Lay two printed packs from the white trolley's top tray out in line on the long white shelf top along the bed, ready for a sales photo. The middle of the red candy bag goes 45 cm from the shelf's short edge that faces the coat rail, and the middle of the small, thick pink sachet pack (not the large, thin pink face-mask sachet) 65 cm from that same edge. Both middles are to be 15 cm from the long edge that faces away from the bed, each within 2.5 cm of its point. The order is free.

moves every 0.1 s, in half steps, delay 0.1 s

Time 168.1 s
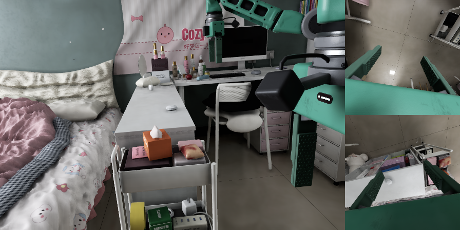C516 R544519497500600500508500400104e621492457 L542545302500600500492500600104e628508331

hold
B504497500
B514488500
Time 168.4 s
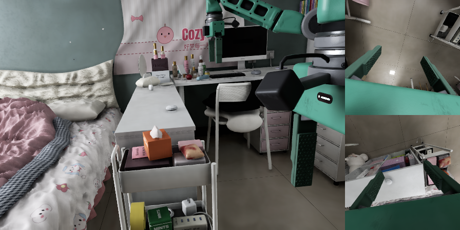C516 R543519497500600500508500400104e621492458 L542545302500600500492500600104e627508332

B526478500
B533473501
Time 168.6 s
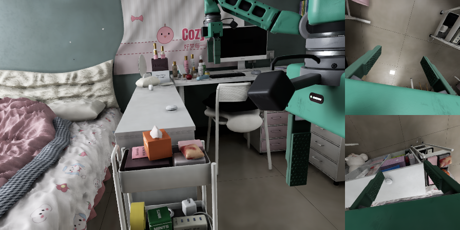C516 R539520501500600500508500400104e616492461 L537545305500600500492500600104e622508335

B532474501
B522482500
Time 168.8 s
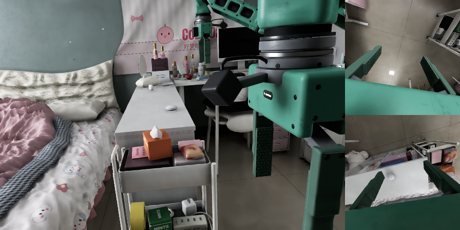C516 R529519507500600500508500400104e608492467 L528545312500600500492500600104e614508341

B509492500
hold
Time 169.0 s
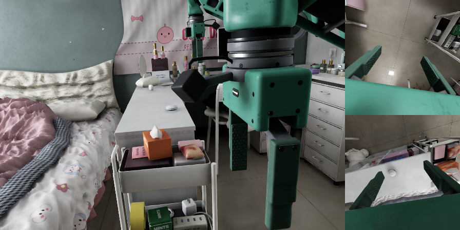C516 R526519509500600500508500400104e605492469 L525545314500600500492500600104e611508343

hold
hold
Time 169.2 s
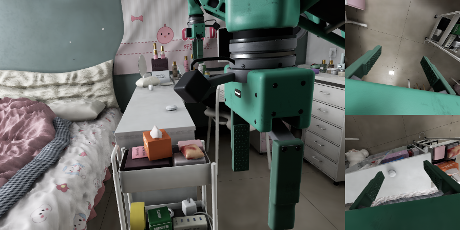C516 R528519508500600500508500400104e605492468 L527545313500600500492500600104e612508343

hold
hold
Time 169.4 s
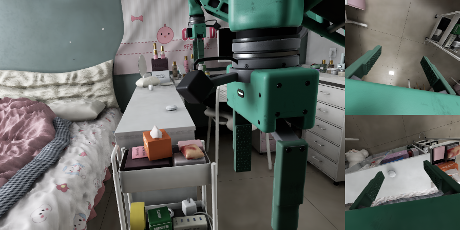C516 R527519508500600500508500400104e606492468 L526545313500600500492500600104e612508342

hold
R498508489500484500496 L498502513500514500472
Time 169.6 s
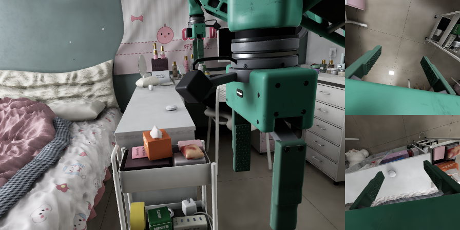C516 R528519508500600500508500400104e606492468 L526545313500600500492500600104e612508343

R491516477500468500500 L496506531500528500500
R486530457500458500500 L492510555500536500500
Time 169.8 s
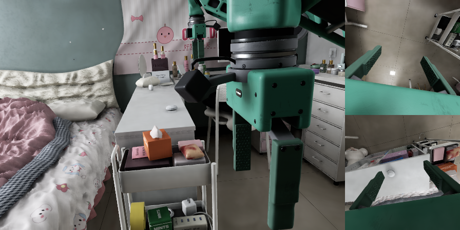C516 R527520506500600500518500402104e606492468 L526546315500600500501500600104e612509343

R482540442500458500500 L491514574500538500500
R478550432500458500500 L488514586500538500500
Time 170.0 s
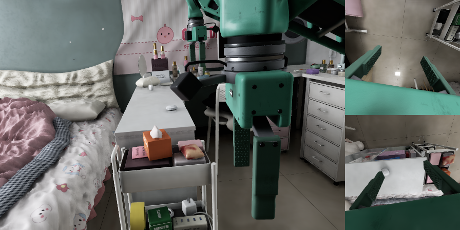C516 R525525499500600500535500406100e607495467 L524547324500600499517501599099e613509344

R477554427500458500500 L488518593500538500500
R477554427500458500500 L487518595502536501500
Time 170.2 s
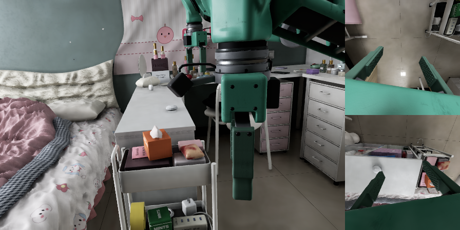C516 R523529494500600500545500411100e608498466 L524548331500600499526501597086e614510345

R477554424499458502500 L487516595502536501500
R476554425499458502500 L488516596503538499500
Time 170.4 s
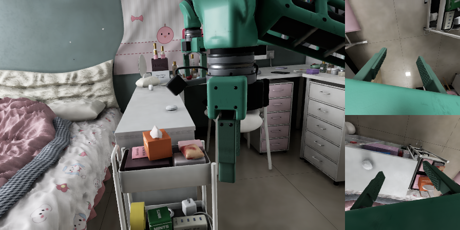C516 R520536485500600500560500420100e608501465 L522551343500600499541501591076e614510346

R474554424499458502500 L487516595501538498500
R476552425498460499500 L487516595500536500500
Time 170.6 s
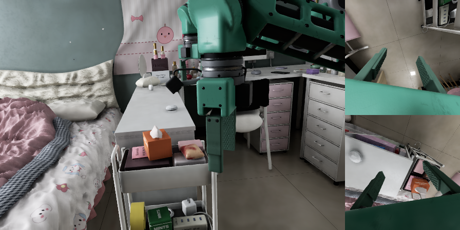C516 R518542477500600500571500430100e608503465 L521552352500600499552501585076e613511347

R476552425498460499500e495508497 L487516595500536500500e482510512
R477552427499458502500 L487518595502536501500
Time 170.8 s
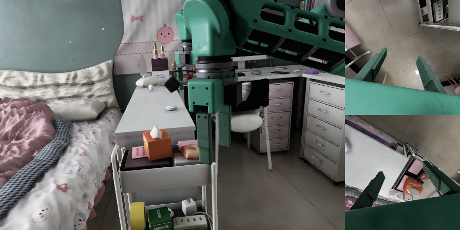C516 R515547470501600500580500440100e607504465 L519554361500600499562501578076e611511348

R479556428499458502500 L488518593502536501500
R481560429499458502500 L487518595502538501500
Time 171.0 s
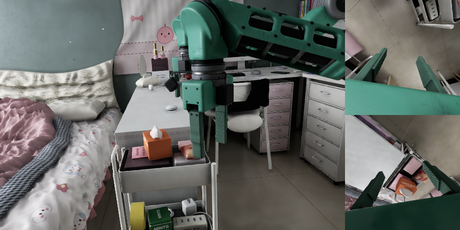C516 R514551465500600500586500449100e607506464 L518555368500600499569501572076e609512350

R483566433500458500500 L487516595500538500500
R489574442500458500500 L485516596500538500500
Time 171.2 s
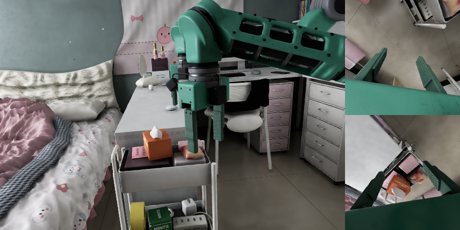C516 R512557458500600500593500462100e605507464 L517557378500600499578501562076e606512352

R494578452499458502500 L488516593503536499500
R499574463497460501500 L489514584503536499500
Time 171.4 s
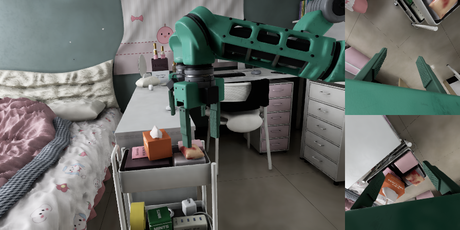C516 R511565453500600501597500476100e605509463 L515559387500600499585500552076e603511354

R502566472497458501500 L492512572502536501500
R501550481499458502500 L492508555502536501500
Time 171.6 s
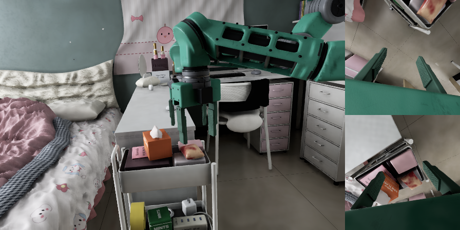C516 R511573449500600500600500494100e605510463 L514560396500600500592500538076e600511357

R502534487500460500500 L496506538500534500500
R502518494500476500500 L498504518500522500500
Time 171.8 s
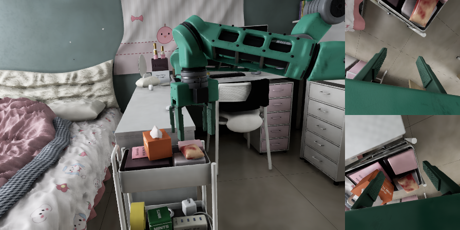C516 R512575448500600500600500504100e605511463 L514560398500600500595500530076e598511358

hold
hold
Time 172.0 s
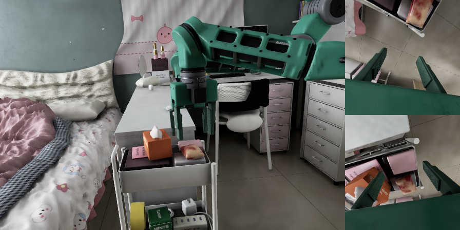C516 R512576448500600500600500508100e605511463 L514561399500600499597500526076e598511359

R500500500500500500500
hold
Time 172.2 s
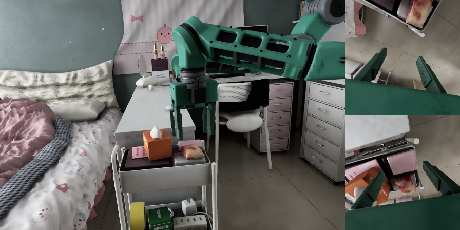C516 R512576448500600500600500508100e605511463 L514561399500600500597500526076e598511359

R500508500
R503526499
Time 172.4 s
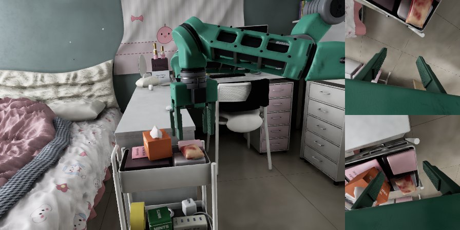C516 R512577448500600500600500508100e605511463 L514561399500600500597500526076e598511359

R503544499
R503556499
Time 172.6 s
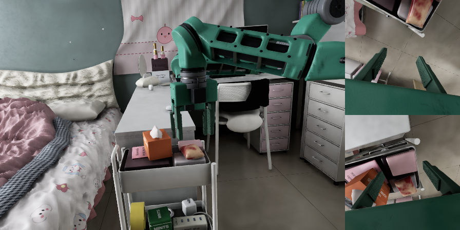C516 R512582448501600500600499508100e605512463 L514561399500600500597500526076e598511359

R500550500499502502500
R500540500
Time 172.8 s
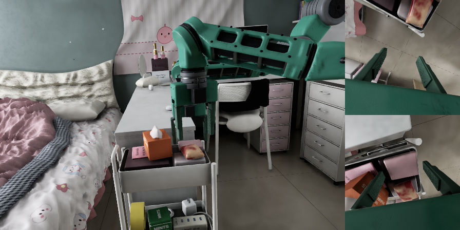C516 R512587448500600500600500508100e605513463 L514561399500600500597500526076e598511359

R500522500
R500510500
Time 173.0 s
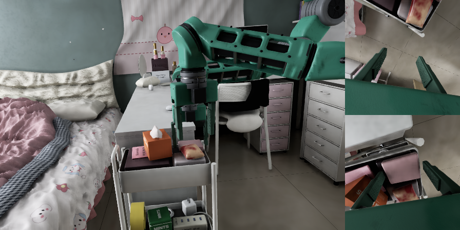C516 R512589448500600500600500508100e605513463 L514561399500600500597500526076e598511359

hold
hold
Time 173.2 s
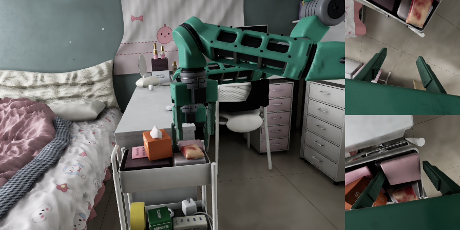C516 R512589448500600500600500508100e605513463 L514561399500600500597500526076e598511359

R500500500500500500477
hold
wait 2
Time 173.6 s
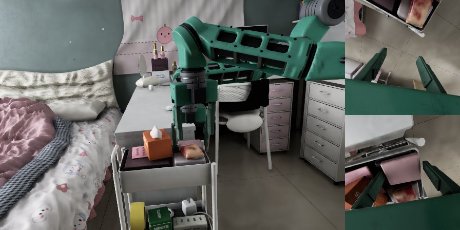C516 R512589448500600500600500508095e605513463 L514561399500600500597500526076e598511359

hold
hold
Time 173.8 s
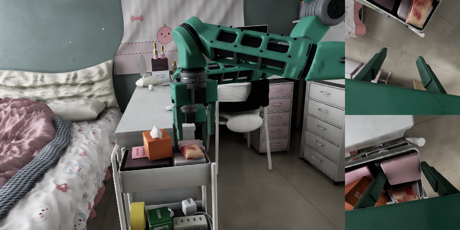C516 R512589448500600500600500508084e605513463 L514561399500600500597500526076e598511359

hold
hold
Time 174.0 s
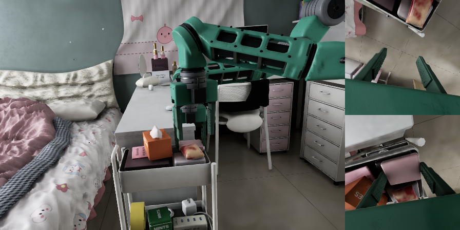C516 R512589448500600500600500508083e605513463 L514561399500600500597500526076e598511359

R500490500
R500470500
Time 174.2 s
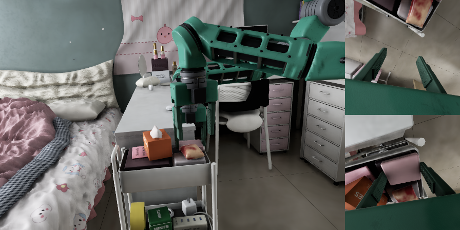C516 R512588448500600500600500508083e605513463 L514561399500600500597500526076e598511359

R500442500
R499412502
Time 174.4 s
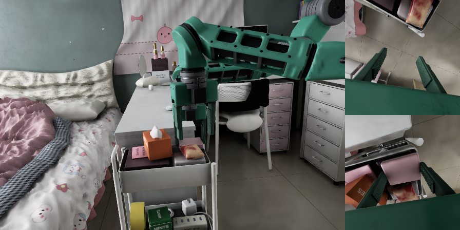C516 R512581448499600500600501508083e606513463 L514561399500600500597500526076e598511359

R498394506 L498502511
R498388518501500498500 L497508529
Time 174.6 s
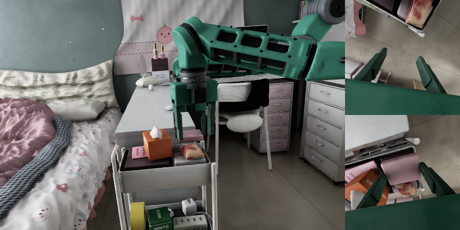C516 R512571448499600499600501508083e606511463 L514561400500600500597500526076e598511359

R496404545e493472503 L495514557
R494436580e494474506 L495522586e473492537
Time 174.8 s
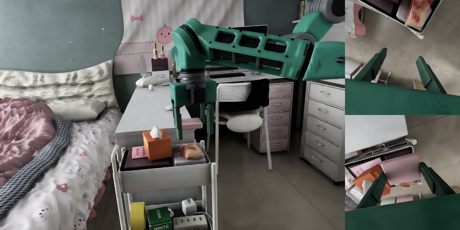C516 R512562453500600500600500508083e606509463 L513563406500600499597500526076e596510361

R493466604 L493530604e467490545
R494488609 L493538604
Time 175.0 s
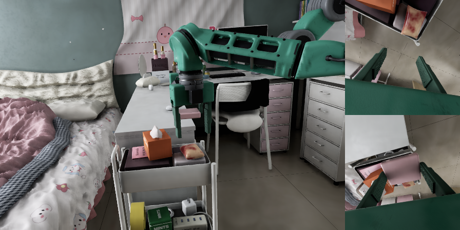C516 R511560461500600500600500508083e605507464 L513565414500600499597500526076e593509365

R493492589 L494534583
R493496563 L496532555
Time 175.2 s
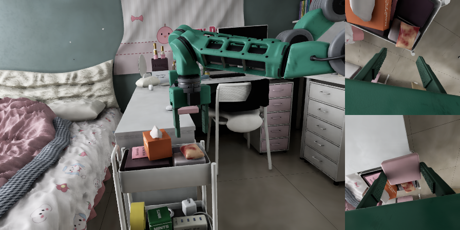C516 R510559471500600499600500508083e604506465 L512569423500600499597500526076e590507370

R496498538 L497522529
L499512512
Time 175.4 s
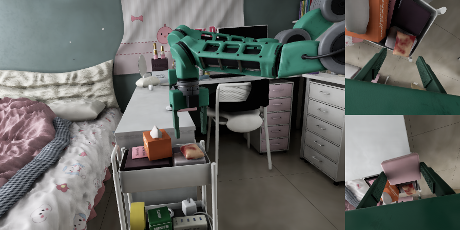C516 R510559475500600500600500508083e603506465 L512571427500600499597500526076e588506372

hold
hold
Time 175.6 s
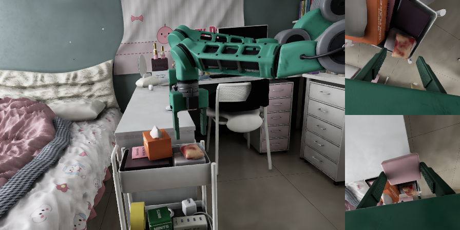C516 R510559476500600500600500508083e603506465 L512572427500600500597500526076e588506372

R500500500
L500502500
L500512500
